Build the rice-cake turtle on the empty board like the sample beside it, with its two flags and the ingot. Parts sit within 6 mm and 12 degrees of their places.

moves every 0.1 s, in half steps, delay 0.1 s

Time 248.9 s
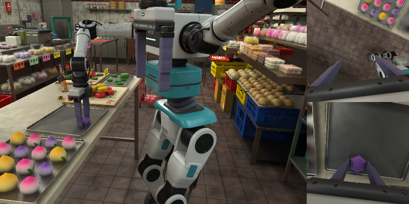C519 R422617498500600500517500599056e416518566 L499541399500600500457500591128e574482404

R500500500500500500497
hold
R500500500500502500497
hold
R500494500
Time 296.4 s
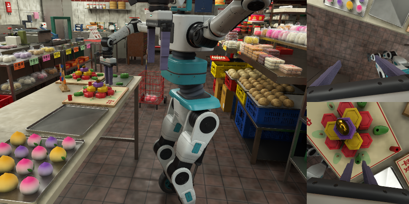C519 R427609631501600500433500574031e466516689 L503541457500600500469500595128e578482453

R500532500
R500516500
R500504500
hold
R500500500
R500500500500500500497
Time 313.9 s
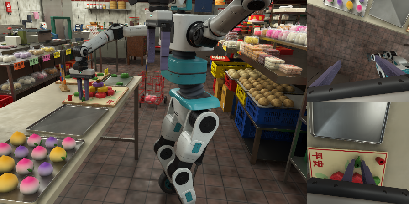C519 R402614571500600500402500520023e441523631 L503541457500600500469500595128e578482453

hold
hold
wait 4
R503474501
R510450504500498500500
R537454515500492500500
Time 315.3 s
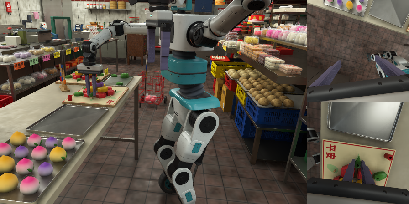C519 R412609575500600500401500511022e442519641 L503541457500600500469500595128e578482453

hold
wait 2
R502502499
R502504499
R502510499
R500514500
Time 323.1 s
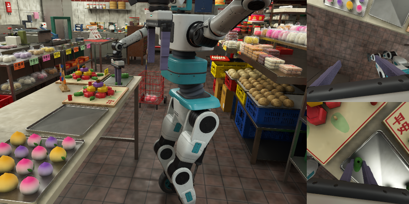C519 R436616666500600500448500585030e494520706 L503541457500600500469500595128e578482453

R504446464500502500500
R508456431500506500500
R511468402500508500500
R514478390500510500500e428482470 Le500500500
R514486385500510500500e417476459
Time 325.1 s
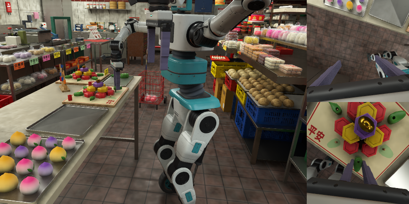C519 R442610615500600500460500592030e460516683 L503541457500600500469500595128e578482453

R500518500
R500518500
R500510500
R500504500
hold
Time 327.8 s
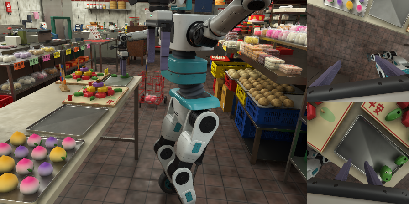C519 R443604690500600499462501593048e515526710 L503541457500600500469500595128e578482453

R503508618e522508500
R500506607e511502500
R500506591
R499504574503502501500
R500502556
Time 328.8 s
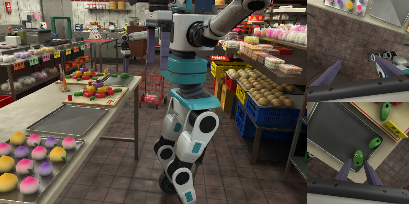C519 R444606721500600500463500593048e517526710 L503541457500600500469500595128e578482453

R497538497e491502499
R497542499e487508499
R498532501
R500518500
hold
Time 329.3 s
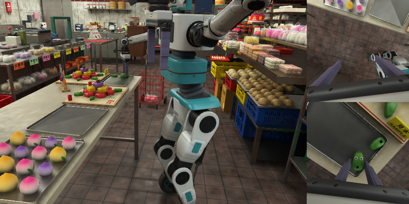C519 R443614721500600500462500593048e515527709 L503541457500600500469500595128e578482453

hold
hold
R500500500500500500497
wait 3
R500500500500500500497
hold
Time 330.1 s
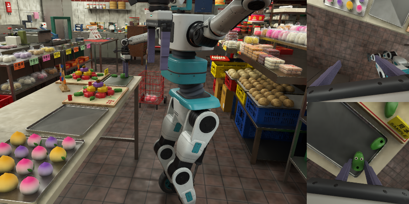C519 R443614721500600500462500593042e515527709 L503541457500600500469500595128e578482453

R500500500500500500497
hold
hold
hold
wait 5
R498472496500504500500
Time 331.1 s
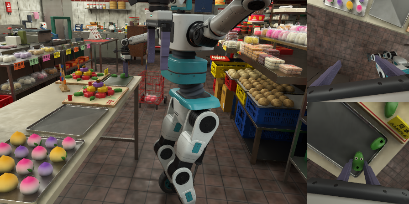C519 R443614721500600500462500593039e515527709 L503541457500600500469500595128e578482453

R498456494500506500500
R500470496
hold
hold
R500500500
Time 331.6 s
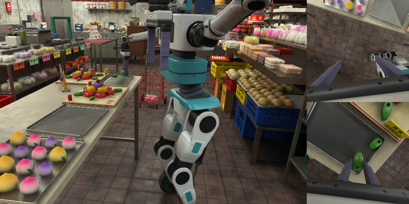C519 R443608720500600500465500594039e516527710 L503541457500600500469500595128e578482453

hold
R500498500
R497492499
R493484483500508500500
R484476442500532500500
R474472407500554500500
R468478390500566500500e469498498
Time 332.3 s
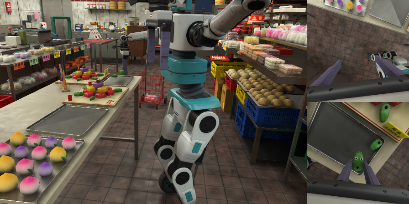C519 R441605712500600500480500598039e514525710 L503541457500600500469500595128e578482453

R469486387500572500500
R472490392499574498500
R472494399497576499500
R474494402498576501500
R475494404500576500500
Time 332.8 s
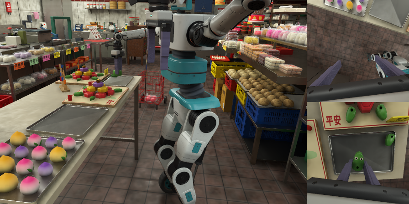C519 R433601683500600500546500589039e501522708 L503541457500600500469500595128e578482453

R474492402500576500500
R473492401498574501500
R473494401498574501500
R471494397498574501500
R470496393500572500500e415472449
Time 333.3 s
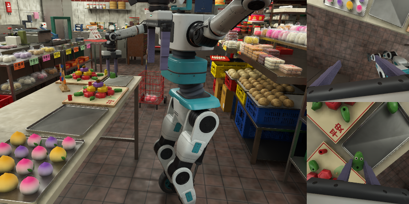C519 R425600656500600500592500539039e481517700 L503541457500600500469500595128e578482453

R471502395500566500500
R474510409498554501500
R482524432498540501500
R489532463498522501500
R495532489498510501500
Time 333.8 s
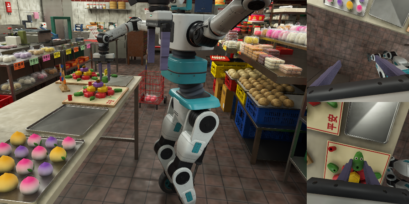C519 R419603632500600500600500491039e464514687 L503541457500600500469500595128e578482453

R500520500
R501506502500500500500
hold
R500498500
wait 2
R500498500
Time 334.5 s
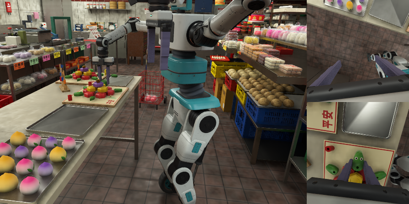C519 R419606631500600500599500488039e463514687 L503541457500600500469500595128e578482453

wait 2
R501502502
R501506502
R501510502
R500514500
R500518500
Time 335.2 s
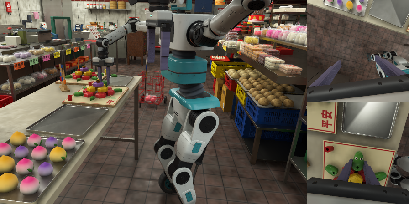C519 R419609632500600500599500488039e463515687 L503541457500600500469500595128e578482453

R500518500
hold
R502502499
R500500500
R500500500
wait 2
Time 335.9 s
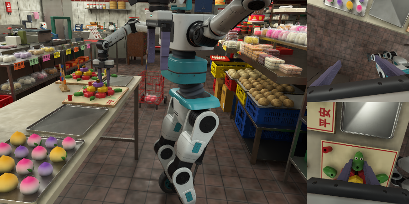C519 R419611632500600500599500488039e463516686 L503541457500600500469500595128e578482453

hold
R500498500500500500508
hold
R500500500
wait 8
R500502500
hold
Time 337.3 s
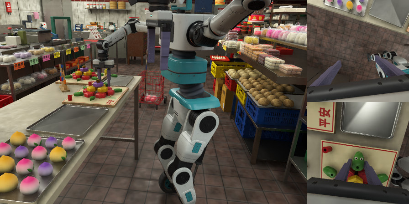C519 R419611632500600500599500488047e463516686 L503541457500600500469500595128e578482453

hold
hold
R500470500
R501442506500498500500e514476512
R499436539500488500500
R499448581500474500500
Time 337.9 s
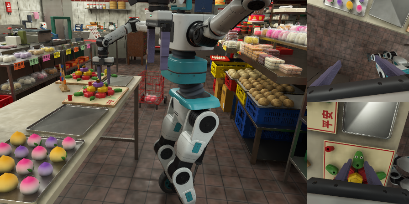C519 R419603633500600500600500490047e466513689 L503541457500600500469500595128e578482453

R499470611500462500500
R499490626500454500500
R498500633500450500500
R498502633502446499500
R498502633502442499500
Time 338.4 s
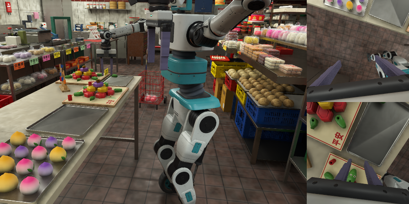C519 R419598665500600499596500529047e485517702 L503541457500600500469500595128e578482453

R498502633503440501500
R500502633501440502500
R500502633500442500500
R497504632502446499500
R496508628503448501500
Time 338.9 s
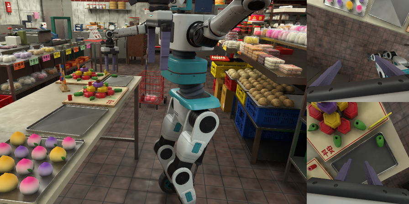C519 R419598702501600499567501574047e492519705 L503541457500600500469500595128e578482453

R498520612503456501500
R499532594503466501500
R496542562503474501500
R497546534501482502500
R497530514503490501500
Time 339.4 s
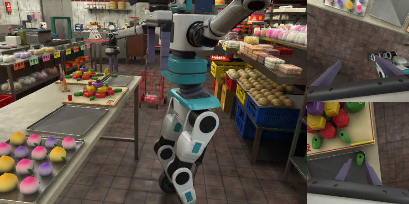C519 R418606726500600499539501592047e486520703 L503541457500600500469500595128e578482453

hold
hold
R500500500
R500500500500500500491
hold
hold
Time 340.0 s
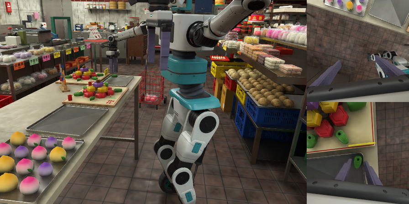C519 R418609727500600500537500593047e486520703 L503541457500600500469500595128e578482453

hold
hold
hold
R500504500
R500516500
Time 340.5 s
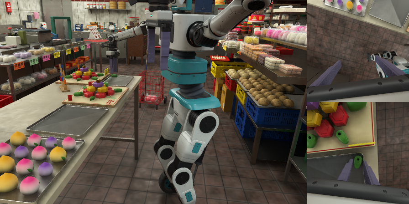C519 R418609727500600500537500593038e486520703 L503541457500600500469500595128e578482453

R500528500500502500500
R500530500
R498522501
R498512494
R495504489
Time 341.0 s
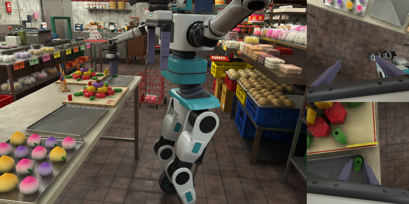C519 R418615727500600500538500593038e483521701 L503541457500600500469500595128e578482453

R491500480
R487498471
R491498480
hold
R501502502
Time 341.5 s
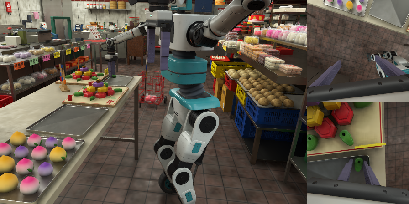C519 R416615722500600500538500593038e483521701 L503541457500600500469500595128e578482453

R502506506
R502508504
R501510502
hold
hold
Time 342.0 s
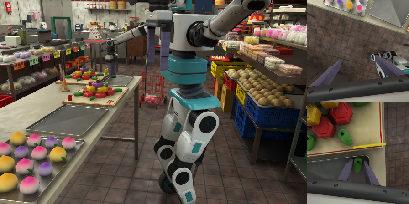C519 R416617723500600500538500593038e482521701 L503541457500600500469500595128e578482453

hold
R500500500500500500497
hold
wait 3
R499500498500500500497
hold
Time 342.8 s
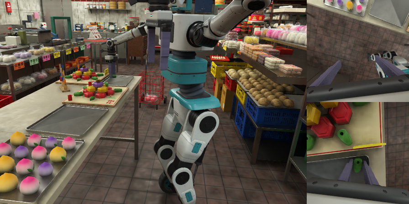C519 R416617723500600500538500593032e482521701 L503541457500600500469500595128e578482453

hold
hold
hold
hold
R500500500500500500497
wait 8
R502472499
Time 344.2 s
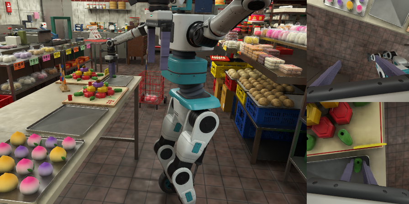C519 R416617723500600500538500593030e482521701 L503541457500600500469500595128e578482453

R503442492
R507432460498504501500
R512438425
R515458398500504500500
R520476383500506500500
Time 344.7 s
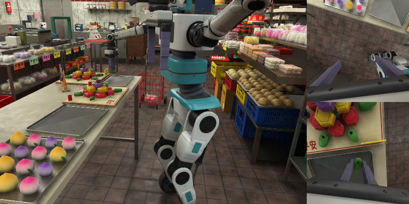C519 R418602712499600500540501592030e493519705 L503541457500600500469500595128e578482453

R520488374499506498500
R521494371499506498500
R521496371497506499500
R522496373497508499500
R521496371497508499500
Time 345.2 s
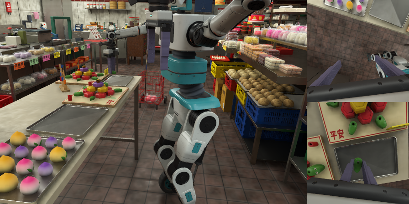C519 R424599678499600500545500589030e492519705 L503541457500600500469500595128e578482453

R520496372499508498500
R520496372499508498500e443488474 Le500500500
R520496374497508499500
R520494374497508499500
R522496373499508498500
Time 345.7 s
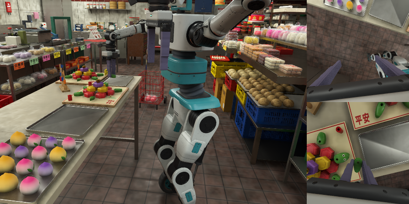C519 R429598643499600500551500586030e476517697 L503541457500600500469500595128e578482453

R520494374499506498500
R519494375498506501500e421486427
R520496374498508501500e424484417
R520498374e428486407
R520506383497506499500
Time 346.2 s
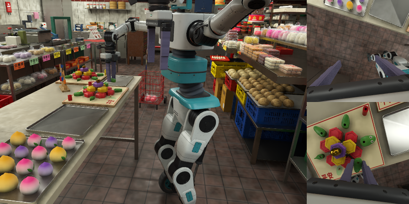C519 R435597609500600501557500582030e454513676 L503541457500600500469500595128e578482453

R516516395497506499500
R512532421
R508546447498502501500
R504546474
R501538491
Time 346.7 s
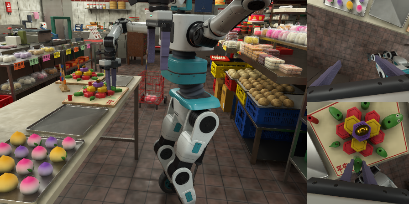C519 R439605586500600500560500580030e446517658 L503541457500600500469500595128e578482453

R499522498
hold
hold
R499498503
hold
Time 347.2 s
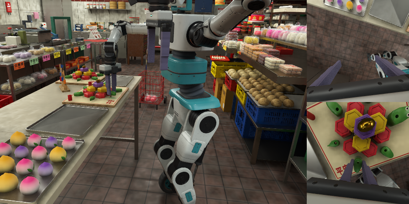C519 R438609586500600499560501580030e445519658 L503541457500600500469500595128e578482453

R499502503
R501506502
R500510500
R500514500
R500518500
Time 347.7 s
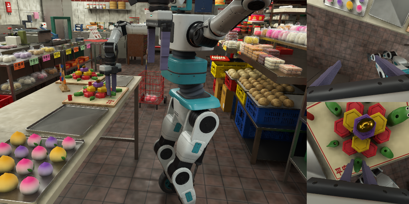C519 R438610586500600499560501580030e445520658 L503541457500600500469500595128e578482453

R500518500
R500512500
hold
hold
hold
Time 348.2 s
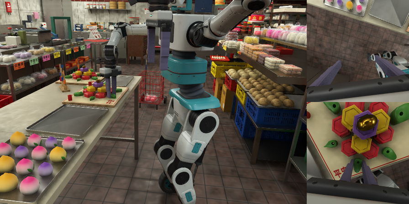C519 R438613586500600499560501580030e445521657 L503541457500600500469500595128e578482453

R500498500500500500509
hold
hold
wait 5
R499474503
R499446509e504466514 Le502500499
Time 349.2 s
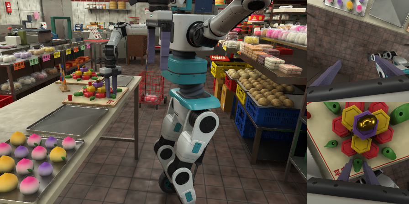C519 R438611587500600499560501580039e446520658 L503541457500600500469500595128e578482453

R499430538
R499434570
R498448598
R492464614
R462472605
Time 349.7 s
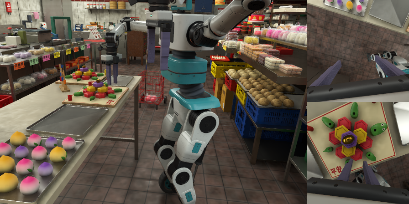C519 R437596607499600499560501580039e457513679 L503541457500600500469500595128e578482453

R430476586
R402478557
R391482531e482486477
R398486515
R415486510
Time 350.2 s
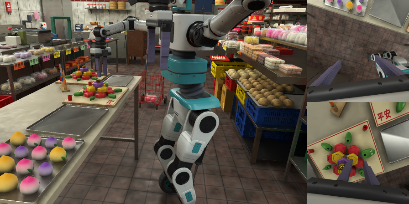C519 R413590621501600499559501580039e458512680 L503541457500600500469500595128e578482453

R450492506
hold
hold
hold
hold
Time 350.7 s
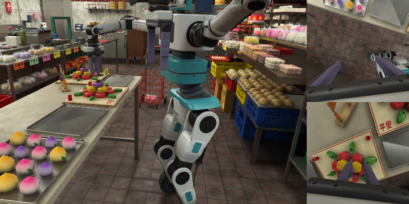C519 R407589622500600499559500580039e456511678 L503541457500600500469500595128e578482453

B501500500
B509500503
B523500508
B538500513
B549501516
B554501518
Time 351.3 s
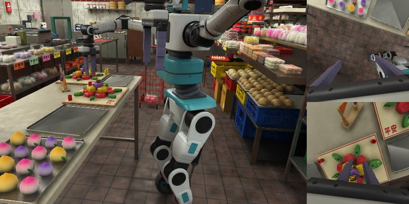C519 R395589614500600499557501582039e439511670 L496541452500600500466500594128e568482449

B553501518
R500500500 B547501516
B535501512
B520500507
hold
